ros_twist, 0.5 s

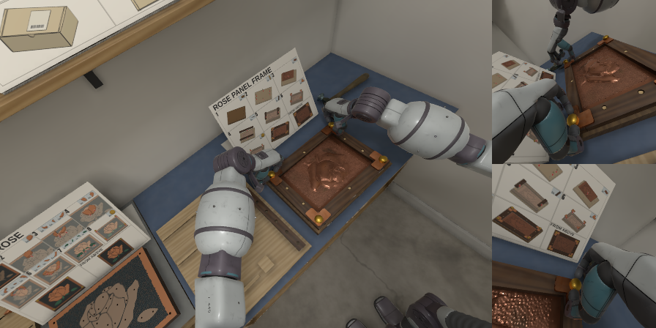R 753 -193 847, 5 -3 -100, 97 -22 5, 15, tips 24 33 133, 26 82 135, 9 55 82. L 714 136 847, 0 -3 -100, -26 96 -3, 15, tips 25 -33 132, 26 -82 135, 9 -54 80. Base. Camera 341 328 1607, 52 -16 -84, -52 -84 -16

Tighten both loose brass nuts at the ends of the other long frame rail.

right_twist: {linear: {x: 0.004, y: 0.003, z: -0.001}, angular: {x: 0.00, y: 0.00, z: 1.43}}
right_gripper: {position: 0.015}
right_thumb: {thumb_x: 0.002, thumb_y: -0.001, thumb_z: 0.000}
right_index: {index_x: 0.000, index_y: 0.000, index_z: 0.000}
right_middle: {middle_x: 0.000, middle_y: -0.002, middle_z: 0.015}
left_twist: {linear: {x: -0.001, y: 0.003, z: 0.001}, angular: {x: 0.00, y: 0.01, z: 1.42}}
left_gripper: {position: 0.014}
left_thumb: {thumb_x: 0.000, thumb_y: 0.000, thumb_z: 0.000}
left_index: {index_x: -0.002, index_y: -0.001, index_z: 0.000}
left_middle: {middle_x: 0.000, middle_y: 0.001, middle_z: 0.017}
cmd_vel: {linear: {x: 0.000, y: 0.000}, angular: {z: 0.000}}
